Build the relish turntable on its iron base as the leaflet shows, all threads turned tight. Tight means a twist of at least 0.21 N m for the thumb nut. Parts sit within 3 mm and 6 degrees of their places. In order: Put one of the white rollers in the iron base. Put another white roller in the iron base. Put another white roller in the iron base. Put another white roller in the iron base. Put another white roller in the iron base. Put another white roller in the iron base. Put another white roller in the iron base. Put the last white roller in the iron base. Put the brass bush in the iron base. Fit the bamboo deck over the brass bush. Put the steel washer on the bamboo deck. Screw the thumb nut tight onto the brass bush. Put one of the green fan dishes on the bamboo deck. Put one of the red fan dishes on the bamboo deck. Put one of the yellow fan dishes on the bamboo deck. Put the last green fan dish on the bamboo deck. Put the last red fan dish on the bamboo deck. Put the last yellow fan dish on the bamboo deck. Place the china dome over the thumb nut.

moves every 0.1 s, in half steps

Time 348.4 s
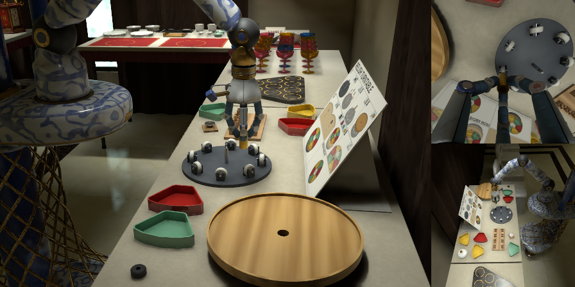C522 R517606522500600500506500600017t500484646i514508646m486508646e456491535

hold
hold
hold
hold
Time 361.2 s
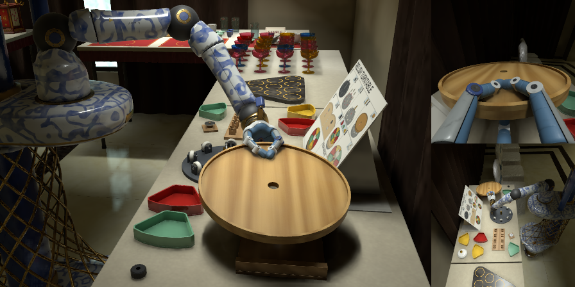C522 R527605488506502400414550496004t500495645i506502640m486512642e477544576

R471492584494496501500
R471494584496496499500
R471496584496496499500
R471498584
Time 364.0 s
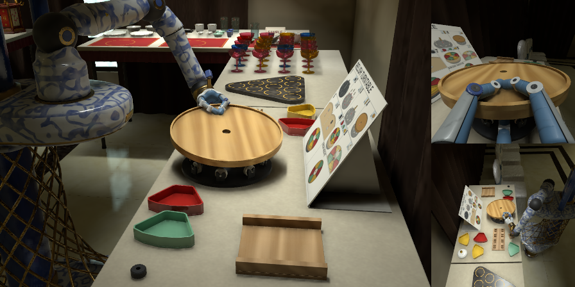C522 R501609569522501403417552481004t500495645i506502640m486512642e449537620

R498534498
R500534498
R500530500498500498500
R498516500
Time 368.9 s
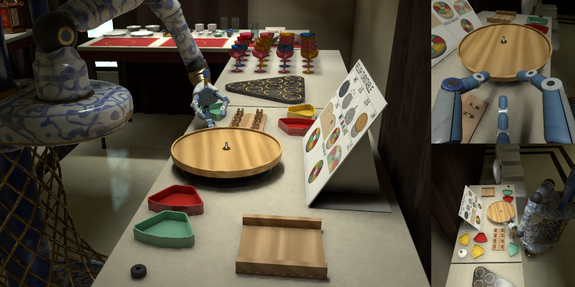C522 R496620591521549415412546505051t500467646i529517646m471517646e449521616

R494504552561496517500t500507499i491495498m509495498
R493504560572494521500t500497501i503502501m497502501
R492506562576494522500t500499501m498501501
R494506562576494522500
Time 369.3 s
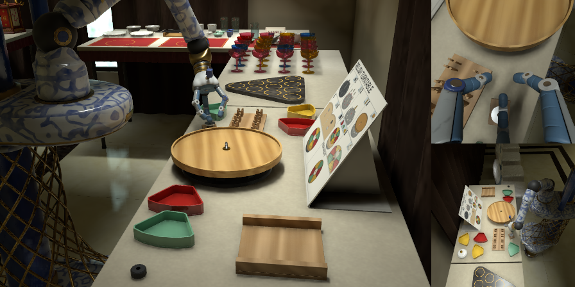C522 R495622603516581444407531519043t500469646i525514645m475514645e452504601

R496506561575494525500
R496506553564496522500m499501500
R498504539549498516500
R500502524532498511500
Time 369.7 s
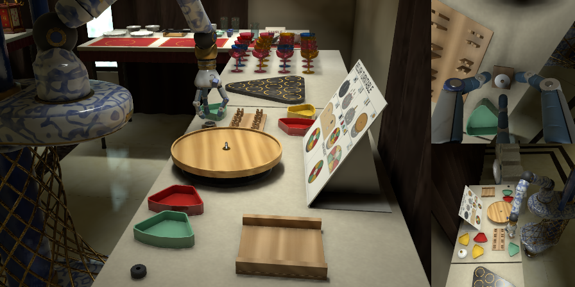C522 R494624617502600493403504524049t500467647i528516646m472516646e460498582

hold
R500502502
hold
hold
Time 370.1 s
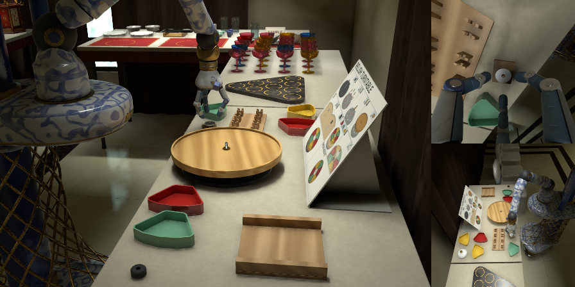C522 R494624619500600500403500524050t500467647i528516646m472516646e461499578

hold
R500514500
R498528500
R498534500
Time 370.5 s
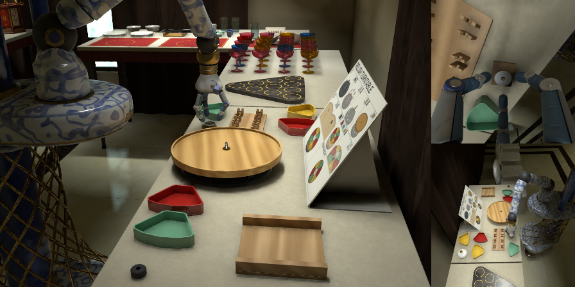C522 R494628619500600500403500523050t500467647i528516646m472516646e462501579

R500530498
R500518498
hold
hold
Rt500503500i499499501m502499500
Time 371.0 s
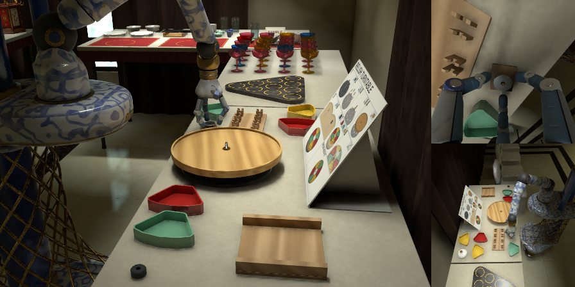C522 R494632618500600500403500524050t500467647i528516646m472516646e464504581

Rt500509500i494496501m507496501
Rt500512500i490494500m510494500
Rt500512500i489494500m510494500
Rt500503499i496498499m504498499
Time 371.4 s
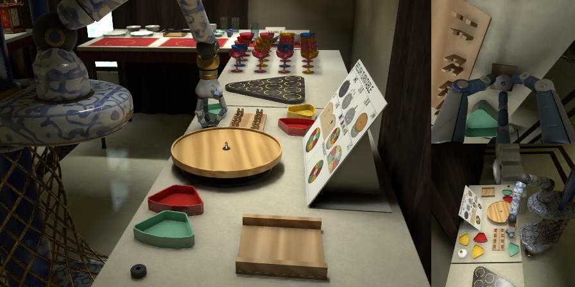C522 R494632619500600500403500524030t500478647i520512647m480512647e464504581

Rt500506498i492496497m507496497
Rt500505497
Rt500506498i493496497m507496497
Rt500504499i494497498m506496498
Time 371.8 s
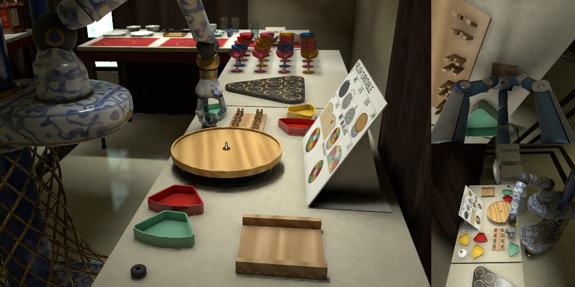C522 R494631619500600500403500524021t500483645i517509645m483509645e464504580

Rt500504499i493496497m507496497
Ri492496497m508496497
R500498498t500505498i491495496m509495496
R501478492500502500500t500506497i490494495m510495495
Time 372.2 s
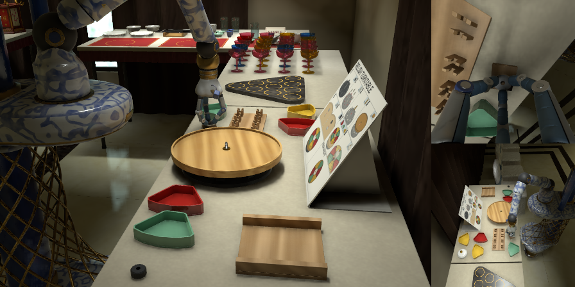C522 R494631618500600500403500524021t500483645i516510646m483509646e464503580

R504456477500506500500t500507497i490494495m511494495
R511450442500516500500t500508496i489493494m512494494e482456460
R517456406500526500500t500509496i488493493m513493493
R520464385500530500500
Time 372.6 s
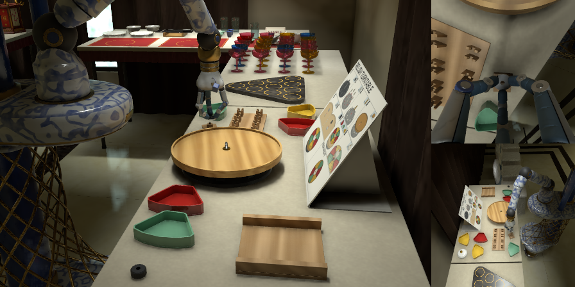C522 R495623610500600500405500532021t500483645i516509646m483509646e460495572

R521472379500532502500
R523478377500534502500
R523480377498534500500
R523480377498534500500
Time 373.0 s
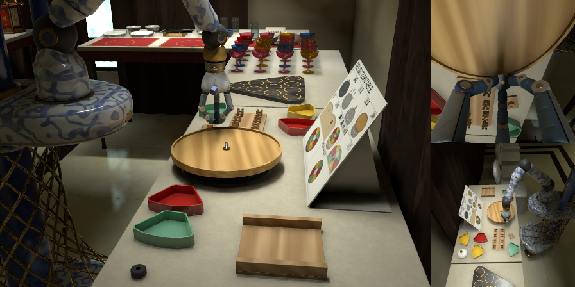C522 R500616580500600500418500557021t500483645i516509645m483509646e457489556

R523480379500534500500
R523480379500532500500
R520482385498530500500
R518486408498526500500
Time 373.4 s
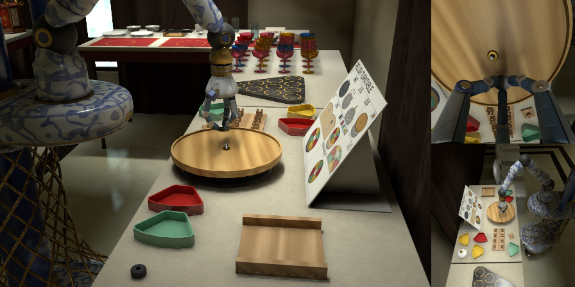C522 R505612553500600500434500575021t500483645i516509645m483508646e454487542

R512490437500518500500
R507494468500508500500
R502498489
R500500500498500500500
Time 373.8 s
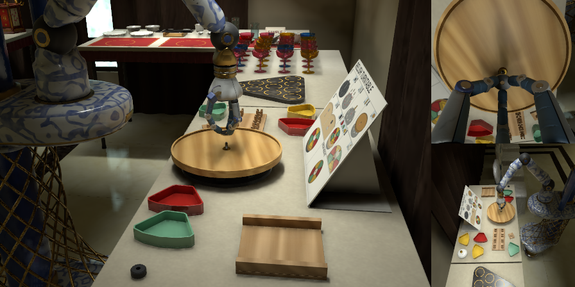C522 R506611545500600501440500580021t500483645i516509645m483508646e453487538

hold
hold
R498510500
R498520500
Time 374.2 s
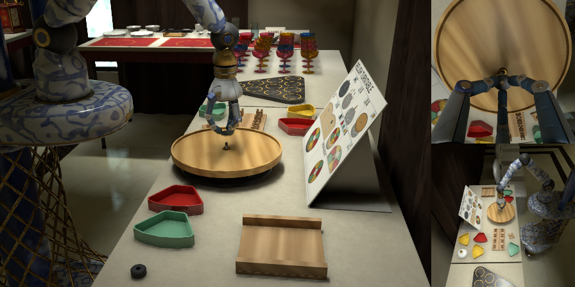C522 R506612545500600500440500580021t500483645i516509645m483508646e453488538

R500524500
R500522500
R500518500
R500516500
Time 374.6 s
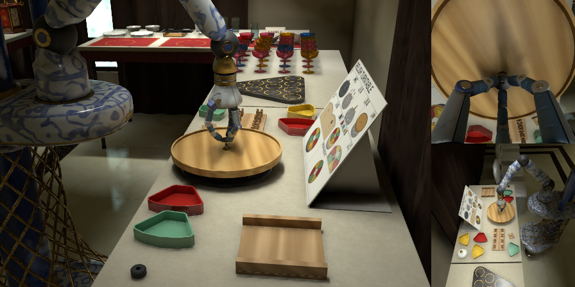C522 R506617545500600500441500580021t500483645i516509645m483508646e456490538

R500514500
R500514500
R500516500e509508507
R500516500e509508507
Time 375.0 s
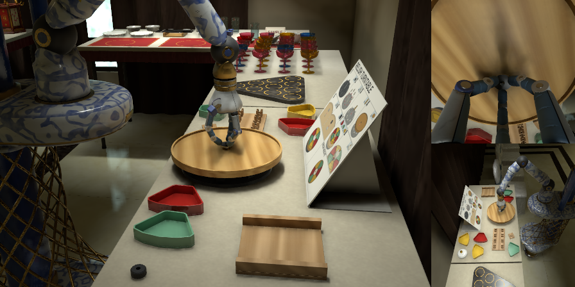C522 R506620545500600500440500580021t500483645i516509645m483508646e458492539

R500510500t500504498i493496496m508497496e505506503
Rt500495500i503501499m499502499
Rt500488501i510505501m492506501
Rt500487501i511506501m490507501
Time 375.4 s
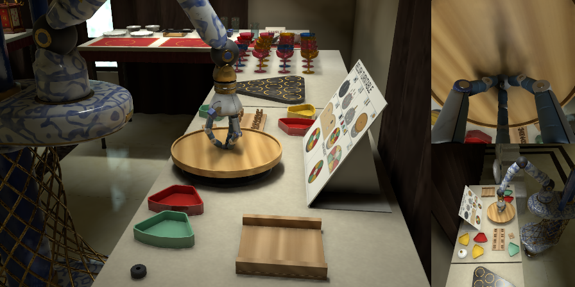C522 R506621545500600500440500580026t500479646i518510645m482510645e458493539

Rt500491501i509505502
Rm496503501
hold
hold
hold
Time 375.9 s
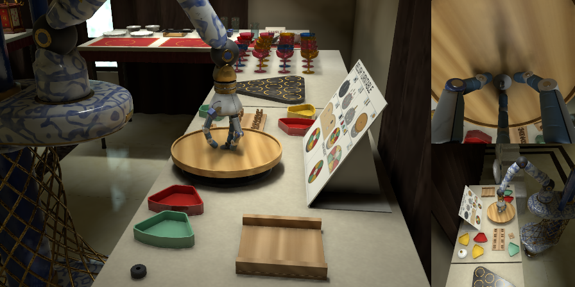C522 R506621545500600500440500580045t500470647i526515647m474515647e458493539

R500480500
R497462496t500499500i501501500m499500500
R491464479500504500500
R485478458500506500500
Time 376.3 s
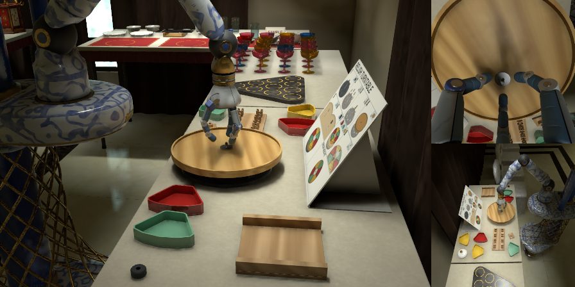C522 R505615542500600500442500581046t500469647i527515647m473515647e455489538

R475492429500508500500
R465502404500512500500
R461508393500514502500
R460512391500514500500
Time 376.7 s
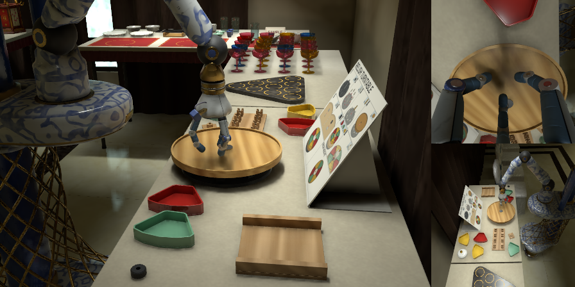C522 R497616521500600500449500586047t500469647i527516647m473516647e449488528

R460514389500514500500
R460514389500514500500
R460514389500514500500
R460512391500514500500
